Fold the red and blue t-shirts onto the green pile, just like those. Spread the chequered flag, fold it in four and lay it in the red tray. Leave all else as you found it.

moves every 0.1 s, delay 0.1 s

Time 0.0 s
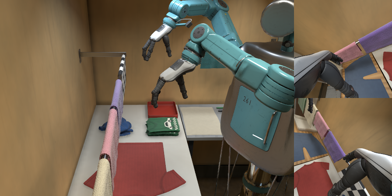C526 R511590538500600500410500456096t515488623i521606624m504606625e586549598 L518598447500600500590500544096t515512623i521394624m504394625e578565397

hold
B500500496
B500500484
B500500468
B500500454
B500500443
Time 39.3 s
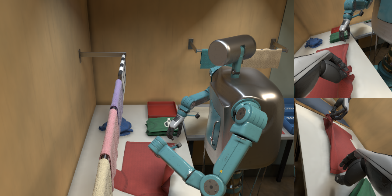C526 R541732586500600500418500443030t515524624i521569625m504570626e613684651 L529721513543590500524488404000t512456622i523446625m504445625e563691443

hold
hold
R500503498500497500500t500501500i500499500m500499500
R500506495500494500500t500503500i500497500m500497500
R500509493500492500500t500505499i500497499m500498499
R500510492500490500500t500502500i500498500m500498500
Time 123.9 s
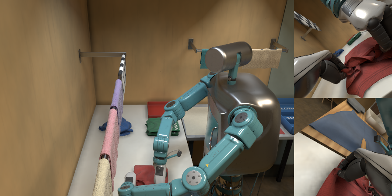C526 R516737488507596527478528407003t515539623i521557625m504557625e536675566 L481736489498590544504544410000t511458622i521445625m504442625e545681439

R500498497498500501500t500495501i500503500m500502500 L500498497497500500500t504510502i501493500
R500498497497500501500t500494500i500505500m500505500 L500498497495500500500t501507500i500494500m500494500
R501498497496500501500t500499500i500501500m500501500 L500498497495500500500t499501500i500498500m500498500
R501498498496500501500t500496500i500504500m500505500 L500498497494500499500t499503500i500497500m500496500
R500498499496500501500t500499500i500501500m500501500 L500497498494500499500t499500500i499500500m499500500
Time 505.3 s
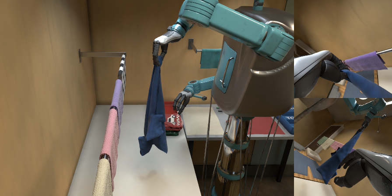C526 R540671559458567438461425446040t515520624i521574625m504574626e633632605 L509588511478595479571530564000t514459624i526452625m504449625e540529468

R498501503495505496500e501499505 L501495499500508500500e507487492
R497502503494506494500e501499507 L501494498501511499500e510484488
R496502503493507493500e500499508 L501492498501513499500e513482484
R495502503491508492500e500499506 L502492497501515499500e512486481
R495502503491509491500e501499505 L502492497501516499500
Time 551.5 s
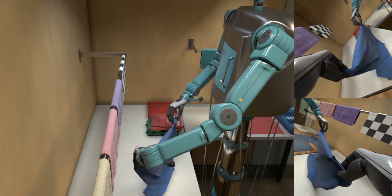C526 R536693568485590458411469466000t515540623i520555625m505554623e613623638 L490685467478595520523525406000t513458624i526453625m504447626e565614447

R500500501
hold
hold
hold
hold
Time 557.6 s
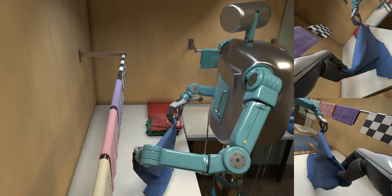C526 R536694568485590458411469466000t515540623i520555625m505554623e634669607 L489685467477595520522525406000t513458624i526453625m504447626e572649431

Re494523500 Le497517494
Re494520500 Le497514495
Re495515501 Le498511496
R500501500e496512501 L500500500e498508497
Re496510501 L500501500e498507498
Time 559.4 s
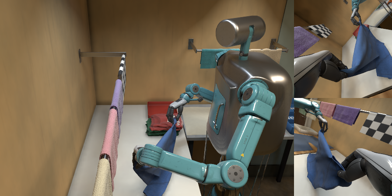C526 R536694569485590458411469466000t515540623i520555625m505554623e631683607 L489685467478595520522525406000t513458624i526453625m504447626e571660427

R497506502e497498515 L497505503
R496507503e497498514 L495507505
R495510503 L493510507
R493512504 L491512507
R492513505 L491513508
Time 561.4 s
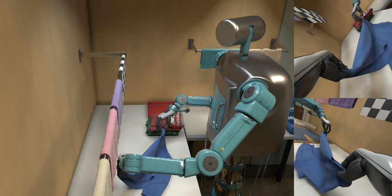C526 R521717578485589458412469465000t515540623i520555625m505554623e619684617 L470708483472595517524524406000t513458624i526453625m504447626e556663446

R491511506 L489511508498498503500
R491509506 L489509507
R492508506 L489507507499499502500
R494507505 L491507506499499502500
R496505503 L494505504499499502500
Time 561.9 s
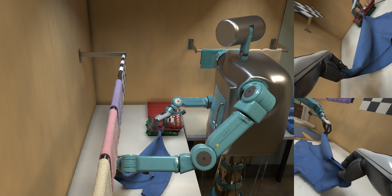C526 R516722581485590458412469465000t515540623i520555625m505554623e615684619 L464713487468594514525522406000t513458624i526453625m504447626e552662452

R497503501 L496503502
hold
hold
hold
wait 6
R499502501501501499500
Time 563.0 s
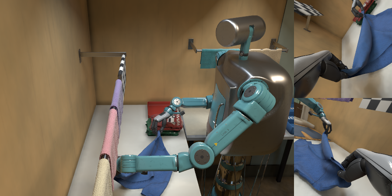C526 R515723582485590458412469465000t515540623i520555625m505554623e613684619 L462714488467593513525522406000t513458624i526453625m504447626e550661454

R498504502501503499500
R496506502502506500500
R496508502503508500500
R495511502503509499500
R493512503503510498500e501503487
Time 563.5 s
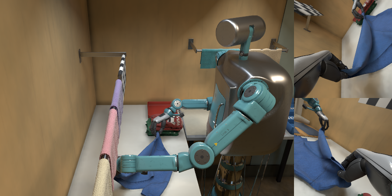C526 R513726583483591462408471472000t515540623i520555625m505554623e614685616 L462714488467593513525522406000t513458624i526453625m504447626e550661454

R493512503504511498500e500502491
R493512503504511499500e500502492
R494513503504510499500e500502489
R493512503504510499500e498503487
R493511503504510499500e498503485
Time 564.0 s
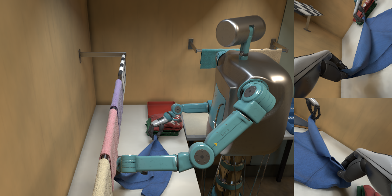C526 R510733585479594472404475488000t515540623i520555625m505554623e614687610 L462714488467593513525522406000t513458624i526453625m504447626e550661454

R494509502504509499500e498502485
R496507501503507500500e498501489 L500500500
R497505501502504500500
Rt501507497i500494497m499500500
R499501501500501500500t501499500i501501499m499504501
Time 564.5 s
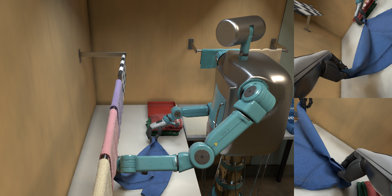C526 R507737586477595479403476499000t515540623i520555625m505554623e613687604 L462714488467593513525522406000t513458624i526453625m504447626e550661455

Rt500493502i501506501m500507502
R501500500t500491502i501507501m500507502
Ri500506501m500504501
Rt500497500i500502500
hold
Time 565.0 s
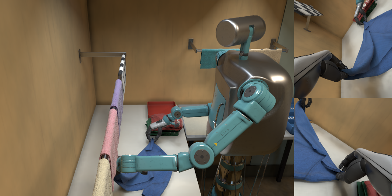C526 R507737586477595479403476500014t515532624i521562625m504561625e613688604 L462714488467593513525522406000t513458624i526453625m504447626e550661455

R499500500t500499500i500501500m500501500
R498501501501501500500i500501500
R497501502501502500500t500497500i500502500m500503500e498500502
R496501504501504501500t500498500i500502500e498500501
R495502505502505501500t500498500i500502500e498501496
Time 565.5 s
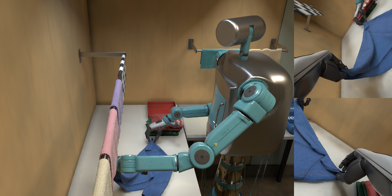C526 R506737587476595480403476501018t515530624i521563625m504563625e612688604 L462714488467593513525522406000t513458624i526453625m504447626e550661455

R493502506503506501500t500496500i500504500m500504500e497501489
R492501506504507502500t500497500i500502500m500502500e496501486
R491500506504508502500t500495500i500505500m500505500e496501485
R491499506503508501500t500498500i500502500m500502500e494501487
R490496507503506500500t500497500i500503500m500503500e493501494
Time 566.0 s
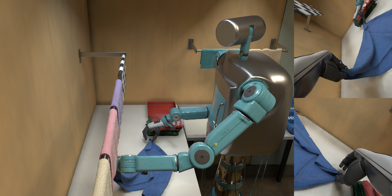C526 R502738590472595489404473512028t515525624i521568625m504568625e611688599 L462714488467593513525522406000t513458624i526453625m504447626e550661455

R490493506502504500500i500502500m500502500e492501500
R491490505502504500500t500498500i500502500m500502500e493500504
R493487504502504500500e494500506
R496487503502501499500e495499510
R498489501501498498500e495499514
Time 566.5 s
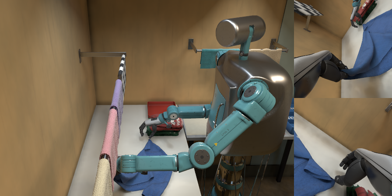C526 R498733593472596495405473518033t515523624i521571625m504571626e606688600 L462714488467593513525522406000t513458624i526453625m504447626e550661454

R498489499501496497500e494499518
R499489497501495497500i500499500m500499500e493498521
R500488496500494497500e493497521
R501488495500494496500t500501500e493496520
R501488494501494496500
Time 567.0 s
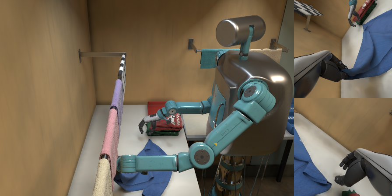C526 R498727592477597494403477510032t515523624i521570625m504570625e604687608 L462714488467593513525522406000t513458624i526453625m504447626e550661454

R501489493501494497500m500499500
R502490493500494498500
R502491494500495498500
R501494495500497498500
R501496496
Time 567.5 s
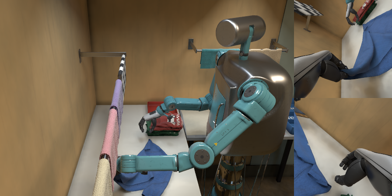C526 R499722589482598493402482500031t515524624i521570625m504569625e600686614 L462714488467593513525522406000t513458624i526453625m504447626e550661455

R501498497500499499500
R500499499
hold
hold
hold
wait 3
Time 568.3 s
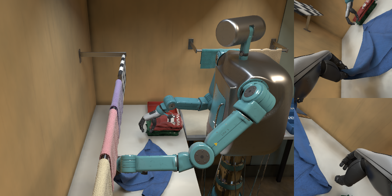C526 R499721588483598493401483499031t515524624i521570625m504569625e600686614 L462714488467593513525522406000t513458624i526453625m504447626e550661455

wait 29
R501500497500498500500
R501499494501496500500
R501498490501493500500
R501498486501491500500m500501500
R501497482501488499500
R502497479502485499500t500499500
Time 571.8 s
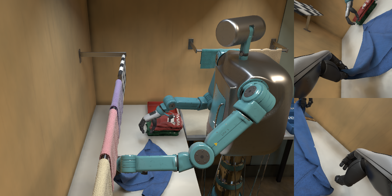C526 R499721584484598493402483490031t515524624i521570625m504569625e598685615 L462714488467593513525522406000t513457624i526453625m504447626e550661455

R502497477502483499500
R503498476502482499500i500501500m500501500
R502498476502483499500
R502498476502483499500
R502498476502482499500
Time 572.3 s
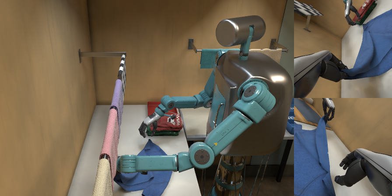C526 R500719572488599493409486462033t515523624i521570625m504571625e591683619 L462714488467593513525522406000t513457624i526453625m504447626e550661455

R502498477502482499500t500499500i500501500
R502499477502483499500
R502500477501483499500
R502500477501483499500
R502500478501482499500m500501500
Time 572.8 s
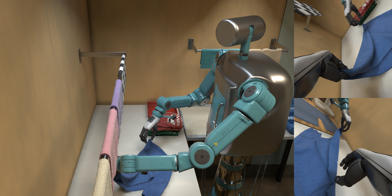C526 R501719560492599493425489434034t515522624i521572625m504571626e582680620 L462714488467593513525522406000t513457624i526453625m504447626e550661455

R502500478501482499500
R502501478501483499500
R502501478500483499500
R502501479500483499500
R502501479501483500500
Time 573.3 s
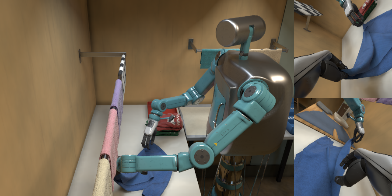C526 R503719548495600493449492414034t515522624i521572625m504572626e571677617 L462714488467593513525522406000t513457624i526453625m504447626e550661455

R502502479501482500500
R502502480501483499500
R501502481501484499500
R501503484501486500500
R501502487500489500500
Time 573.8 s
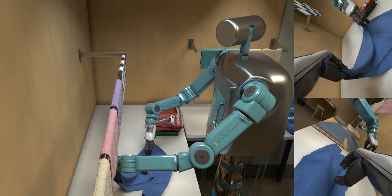C526 R504720538498600494478494403034t515522624i521572625m504572626e562673609 L462714488467593513525522406000t513457624i526453625m504447626e550661455

R501502490500492499500
R501501494500495500500
R501501497500497500500
R500500499
hold
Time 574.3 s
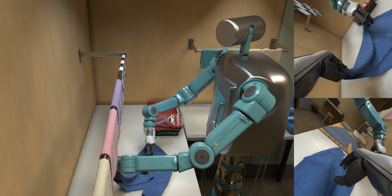C526 R504721533499600494492494401034t515522624i521572625m504572626e558671604 L462714488467593513525522406000t512457624i526453625m504447626e550661455

hold
hold
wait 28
Re499503501 L500499500e501504498
R500499500e499506502 Le501508496
Re498509503 Le502511494
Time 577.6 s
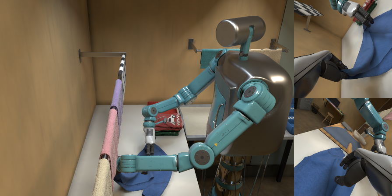C526 R504721533500600494492494401034t515522624i521572625m504572626e558671604 L462714488467593513525522406000t512457624i526454624m504447626e550662454

Re497511504 Le501513493
Re496513504 L500499500e501515493
R500499500e495515504 Le501517492
Re494517504 Le500519491
Re494518504 Le500520491
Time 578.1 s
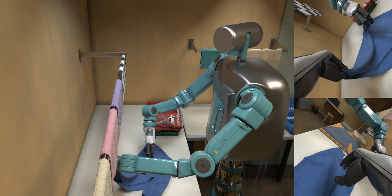C526 R504721533499600494492494401034t515522624i521572625m504572626e556679607 L462714488467593513526522406000t512457624i526454624m504447626e551671450

Re493518504 Le499520491
Re492518504 Le498520492
Re492519503 Le498520492
Re491519503 Le497519492
Re491518502 Le496519492
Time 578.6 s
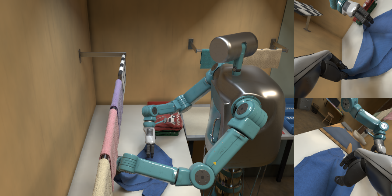C526 R504721533499600494492494401034t515522624i521572625m504572626e553687609 L462714488467593513526522406000t512457624i526454624m504447626e550679446

Re491518502 L500500500e496519493
R500500500e490517501 Le495518493
Re491516501 Le495516494
R500501500e492513500 L500500500e496513495
Re494510500 Le497511497
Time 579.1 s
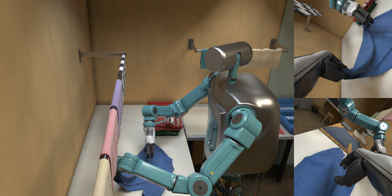C526 R504721533499600494492494401034t515522624i521572625m504572626e548697610 L462714488467593513526522406000t512457624i526454624m504447626e548689443

R500501500e495508500 L500501500e497508497
Re496506500 Le498506498
R500501500
hold
hold
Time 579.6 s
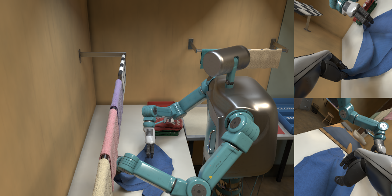C526 R504721533499600494492494401034t515522624i521572625m504572626e546701610 L462714488467593513525522406000t512457624i526454624m504447626e547693441

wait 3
R500500500
hold
R500500499500499500500t501499500i500501500m500501500
R500500497500497500500
R500500495501495500500t500499500
R500501493501492500500t500499500
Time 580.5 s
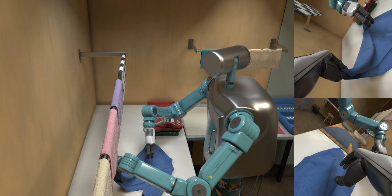C526 R504721533500600494494494400036t515522624i521572625m504572626e546700610 L462714488467593513525522406000t512457624i526454624m504447626e547693441

R500502490501489500500t500498500i500501500m500501500
R501501488501486500500
R501502487501484500500i500502500m500502500
R500503486501483501500
R500504486500482501500t500499500
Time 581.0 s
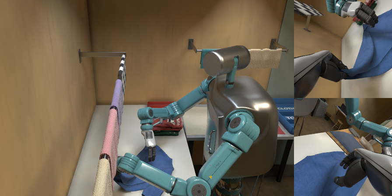C526 R504722527501600496515496401039t515520624i521574625m504574626e541697603 L462714488467593513525522406000t512457624i526454624m504447626e547693441

R500504487501482500500
R501504488501483500500t500498500i500501500m500501500
R501505488501483500500
R501506488501482500500t500498500i500502500m500502500
R500506488501482501500e490483480
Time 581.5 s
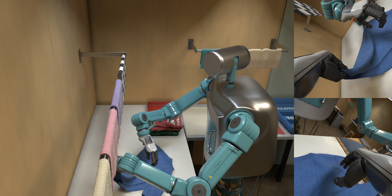C526 R504724521501600498545498411042t515518624i521575625m504575626e536691593 L462714488467593513525522406000t512457624i526454624m504447626e547693441

R500507488501483501500e489480481
R500509489501483501500e491480479
R501511489500483501500t500499500e494480475
R501513490500483501500e496481471
R500513492500484501500e499482472
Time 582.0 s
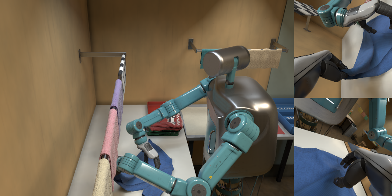C526 R505729515500600500571499430045t515517624i521577625m504577626e531681581 L462714488467593513525522406000t512457624i526454624m504447626e547693441

R500514496501488500500e501486475
R500514498501492500500e503490482
R500513500e503496489
R500510500e502499494
R500508500e502499497
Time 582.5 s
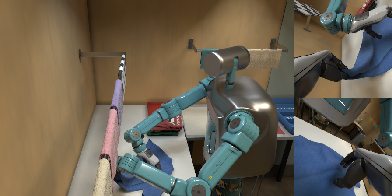C526 R505736513500600500583500445045t515517624i521577625m504577626e532675570 L462714488467593513525522406000t512457624i526454624m504447626e547693441

R500505499e502498498
Re502500499
hold
hold
hold
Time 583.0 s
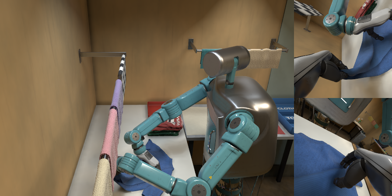C526 R505738512500600500583500445045t515517624i521577625m504577626e532674568 L462714488467593513525522406000t512457624i526454624m504447626e547693441

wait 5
R500502500
R500504500499500500500
R500505500
R500504501e500497498
R500502500e500496498
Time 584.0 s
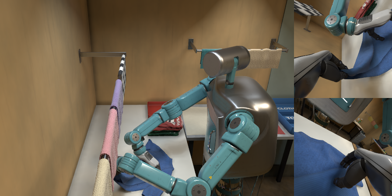C526 R505740513500600500583500445045t515517624i521577625m504577626e533674568 L462714488467593513525522406000t512457624i526454624m504447626e547693441

Re500498499
hold
Rt500503500i500498500m500497500
R500500500t501504500i500497500m500498500
Rt500502500i500498500
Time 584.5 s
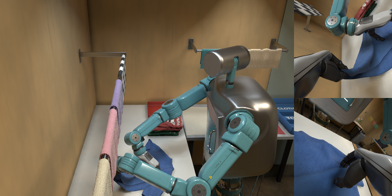C526 R505740513500600500583500445043t515518624i521576625m504576626e533674568 L462714488467593513525522406000t512457624i526454624m504447626e547693441

R499501500t500505499i500497499m500498499
Rt500502500i500497500m500496500
Rt500503500m500498500
R500500501t501509498i499494499m500496499
Rt501518496i499488497m500494498
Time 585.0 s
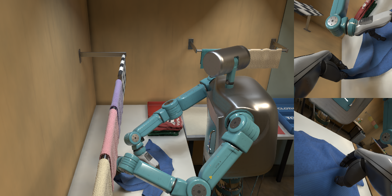C526 R504740513500600500583500445035t515522624i521571625m504572625e533674567 L462714488467593513525522406000t512457624i526454624m504447626e547693441

Rt501514497i500491498
Rt500505500i500496500
R499500500t500502500i500497500m500496500
Rt500500501i500499501
Rt500506498i500495499m500495500
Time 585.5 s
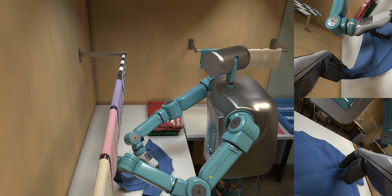C526 R504740513500600500583500444012t516536622i521561623m504565624e533674567 L462714488467593513525522406000t512457624i526454624m504447626e547693441

R499500501t500506499
Rt501509497i500493498m500495499
Rt501507498i500494499
Rm500497500
R499500500t501507498i499494498m501497500
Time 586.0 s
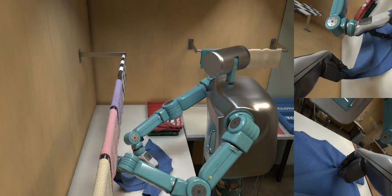C526 R504740513500600500583500444001t516542621i521557623m504559623e533674566 L462714488467593513525522406000t512457624i526454624m504447626e547693441

R499500501t501508498i499493498m501496500
Rt501509497i499492498m500496499
Rt501509497m500496499
Rt501510496i500491497m500496499
Rt501511496i500490497
hold
Rt501512496m500496499
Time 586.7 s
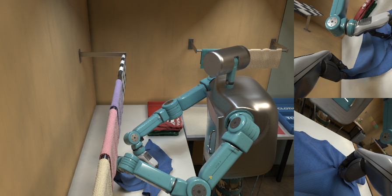C526 R504740513500600500583500445000t516542622i521556625m504556624e533673566 L462714488467593513525522406000t512457624i526454624m504447626e547693441

Ri499490496
Rt501513495m500496498
Ri500489496m500495498
hold
hold
Rt501514495
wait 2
Ri498488495
Rt501514494
Rm500495498
R501500499
R503500498
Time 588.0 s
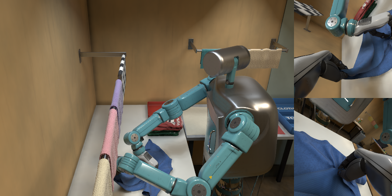C526 R504740513500600500583500445000t516542623i520556625m504554624e533673566 L462714488467593513525522406000t512457624i525454624m504447626e547693441

R506500496
R508500494
R508500494
R506499496
R504497498e496498505
